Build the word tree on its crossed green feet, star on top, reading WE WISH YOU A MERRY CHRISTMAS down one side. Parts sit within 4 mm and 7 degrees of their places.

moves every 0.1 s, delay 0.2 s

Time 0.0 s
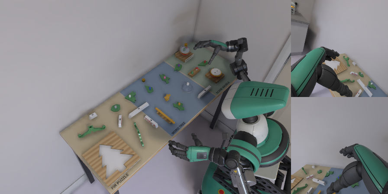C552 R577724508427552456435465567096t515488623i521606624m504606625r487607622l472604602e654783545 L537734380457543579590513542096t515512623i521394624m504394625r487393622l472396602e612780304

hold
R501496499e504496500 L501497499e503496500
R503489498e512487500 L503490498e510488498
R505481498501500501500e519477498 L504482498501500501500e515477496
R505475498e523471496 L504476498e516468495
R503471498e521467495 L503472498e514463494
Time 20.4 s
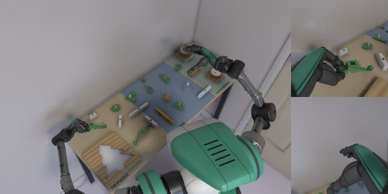C552 R545690460415552510490465593096t515488623i521606624m504606625r487607622l472604602e642741422 L416789430557580520533500406005t514466624i524447626m506445625r490460561l479459554e427753319

L546474503500516499500
L550481503500517500500r500499498l500499498
L552485503500518500500
L553491502500518499500
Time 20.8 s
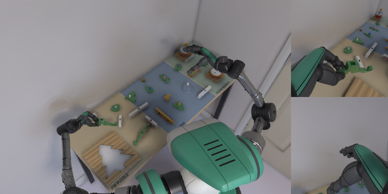C552 R545690460415552510490465593096t515488623i521606624m504606625r487607622l472604602e642741422 L435778431560580506511500401005t514466625i525447626m506445625r490459558l479459552e427752323

L553494503500517499500i496513494r500499499
L553499503500517500500
L553503503500518500500e505506522
L553508503500518500500
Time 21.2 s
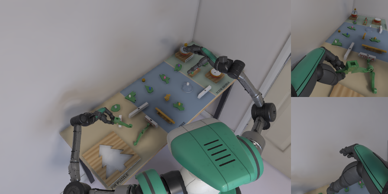C552 R545690460415552510490465593096t515488623i521606624m504606625r487607622l472604602e642741422 L457775431560580491485500401005t514466625i525448626m506445625r490458556l478458551e428754330

L552512503500517499500
L548521502500517499500
L542527502500516500500
L528528502500512500500t505477491i496514494r499499499
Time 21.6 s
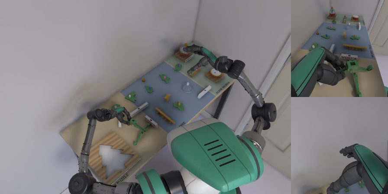C552 R545690460415552510490465593096t515488623i521606624m504606625r487607622l472604602e643741422 L479781432556579476460500408005t514466625i525448626m506445625r490458556l478458551e431759340

L515524501500508500500
L505515500
hold
hold
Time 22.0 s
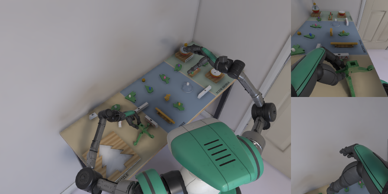C552 R545690460415552510490465593096t515488623i521606624m504606625r487607622l472604602e643741422 L487791432552579468448500414004t515466625i526448626m506445625r489457556l478458551e435764346

hold
L498501499498496500500
L497503499496492500500
L497503499496492501500e495495493
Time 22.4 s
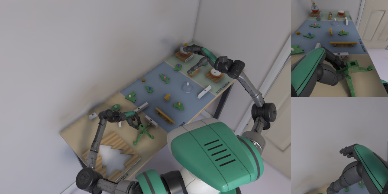C552 R545690460415552510490465593096t515488623i521606624m504606625r487607622l472604602e643741422 L487791432553579469450499413004t515466625i526448626m506445625r489457556l478458551e435764345

L498502499497494501500t506477491i494515493
L499504500498496500500
L500507500
L500508500
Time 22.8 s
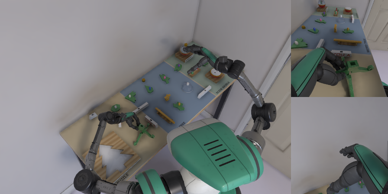C552 R545690460415552510490465593096t515488623i521606624m504606625r487607622l472604602e642741422 L486792432555578470459494409004t515466625i524448626m506446625r489457556l478458551e433763343

L500508500
L500510500
L500513499
L500514500
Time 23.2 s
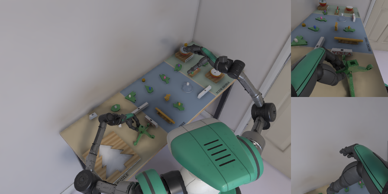C552 R545690460415552510490465593096t515488623i521606624m504606625r487607622l472604602e642741422 L486796432555578470459494409004t515466625i524447626m506446625r489457556l478458551e434764342

L500513500
L500510500
L500506499
L500503499
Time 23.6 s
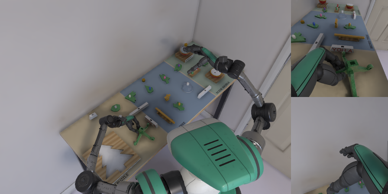C552 R545690460415552510490465593096t515488623i521606624m504606625r487607622l472604602e642741422 L486802432555578470459494409005t515466625i524448626m506446625r489457556l478458551e435766342

Lm500508496
L500500500
hold
Lt504482494i497512495m499506497
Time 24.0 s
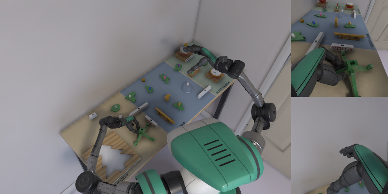C552 R545690460415552510490465593096t515488623i521606624m504606625r487607622l472604602e642741422 L486802432555578470459494409005t516466625i524448626m507446625r489457556l478458551e435766342

Lt501494498i499504498m499502499
Lt500501500i500499500m500499500
L500500500500500499500t500501500i499499500m500499500
Lt500501500i500498500m500498500
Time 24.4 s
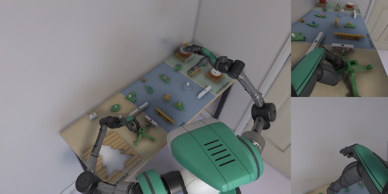C552 R545690460415552510490465593096t515488623i521606624m504606625r487607622l472604602e642741422 L486802432555578470459494409007t515468625i525447626m507445625r489457556l478458551e435766342

Lt500502500i500498500m500498500
L500499500t500505500i500493500m500494500r500501501l500501501
L497495501t500508500i499488500m500490500r500501502
L493489503500500501500t500504500r500502506l501502505
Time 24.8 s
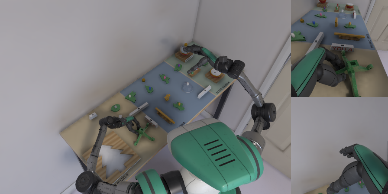C552 R545690460415552510490465593096t515488623i521606624m504606625r487607622l472604602e642741422 L486803432556577470459495409013t515471625i524443626m507442625r489457556l478459551e435767342

L487481507t500500499r500501504l501501504
L484472510500501501500l501502504
L492463512501503502500t500499500r501502503l501501503
L506458515503505504500r501502503e503482522
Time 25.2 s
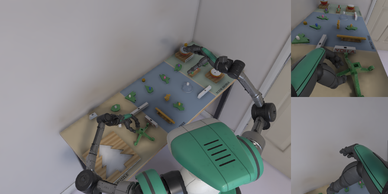C552 R545690460415552510490465593096t515488623i521606624m504606625r487607622l472604602e642741422 L481795435555578470459494409025t515474624i523433626m507433625r490459561l479461556e435764345

L521462520504507506500r500501503
L532469523505509507500l500500501
L539480526506509507500r500499501l500500501
L542488527506509507500r500499501
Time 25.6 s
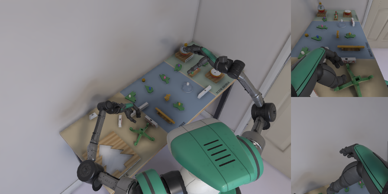C552 R545690459415552510490465593096t515488623i521606624m504606625r487607622l472604602e642741422 L487780443546583469450495413026t515474625i523433626m507433625r490461565l479462558e438757357

L544495527506510507500r500499501l500499501
L545500527507510506500e529491534
L544508526507509506500
L542515524507508506500
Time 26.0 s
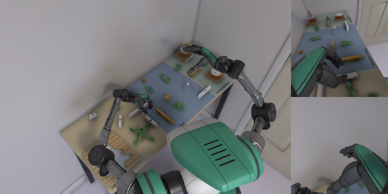C552 R545690460415552510490465593096t515488623i521606624m504606625r487607622l472604602e642741422 L505777454533590471439497421026t515474625i523433626m507433625r490460566l479461559e450754372

L538524521507508505500
L532530517506508504500
L520531511505505503500
L509526506504503502500
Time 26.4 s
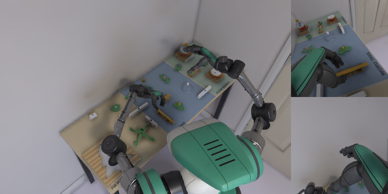C552 R545690460415552510490465593096t515488623i521606624m504606625r487607622l472604602e642741422 L521787464523594476429499429026t515474625i523433626m507433625r490460566l479461560e463754382

L502515502502501501500
L500505500
hold
L500500499
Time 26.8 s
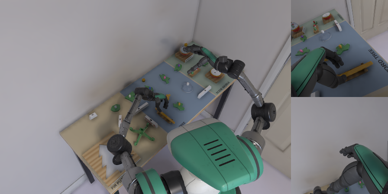C552 R545690460415552510490465593096t515488623i521606624m504606625r487607622l472604602e642741422 L523794465520595478427499431026t515474625i523433626m507433625r490460566l479461560e466757383

L501501499t500499500i500501500
L501504499
L501509498
L502514497
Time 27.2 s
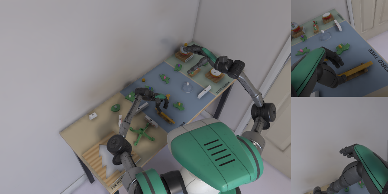C552 R545690460415552510490465593096t515488623i521606624m504606625r487607622l472604602e642741422 L523795465520595478428500431024t515473625i523434626m507433625r490460566l479461560e466758383

L502516496
L503516496e498505497
L502516497
L502511498
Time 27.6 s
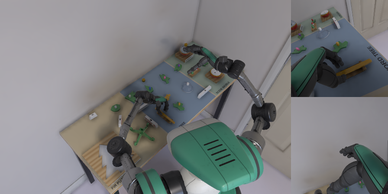C552 R545690460415552510490465593096t515488623i521606624m504606625r487607622l472604602e642741422 L524801464520595478428499431024t515473625i523434626m507433625r490460566l479461560e465761382

L501507498
hold
hold
hold
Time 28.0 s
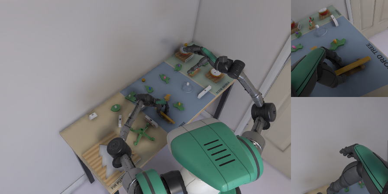C552 R545690460415552510490465593096t515488623i521606624m504606625r487607622l472604602e642741422 L525805463520595478428500431024t515473625i523434626m507433625r490460566l479461560e465762381

L500500500t500495500i500507500m500505500
hold
Lt500495500i500507500m500505500
Lt500495500i500507500m500505500
Lt500495500i500507500m500505500
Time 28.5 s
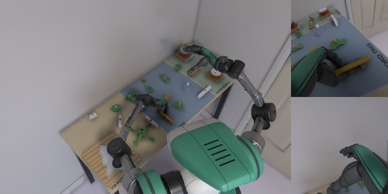C552 R545690460415552510490465593096t515488623i521606624m504606625r487607622l472604602e642741422 L525805463520595478428500431015t515468625i523440626m507438625r490460566l479461560e465762381

Lt500500499i500503499m500506500
Lm500506500
Lt500493498i499506498m499502499
Lt501483496i499509498m499503498r500500498l500500498
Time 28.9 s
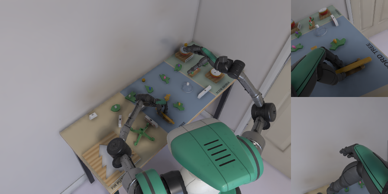C552 R545690460415552510490465593096t515488623i521606624m504606625r487607622l472604602e642741422 L525805463520595478428500431010t515468625i524444626m507443626r490460566l479461560e465762381

Lt502476493i498512496m499506496r500500497
L500497500t503475491i497514495m499509495r500500497l501500497
L500491500m499510494r500500497
L500480499502501500500t504478491r500500497l501499498
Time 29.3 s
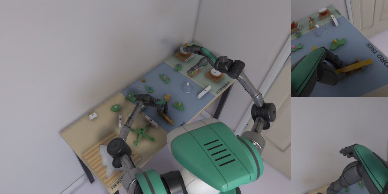C552 R545690460415552510490465593096t515488623i521606624m504606625r487607622l472604602e642741422 L525805463520595478428500431006t514465625i525445626m506443626r490460563l478461558e465762381

L499467497505503501500i495514494m500509495r500500497l500500498
L497458494509505501500
L494455491513507502500t507479493i495515494m500507497r500499497l500500498
L492458488515509502500e478488489
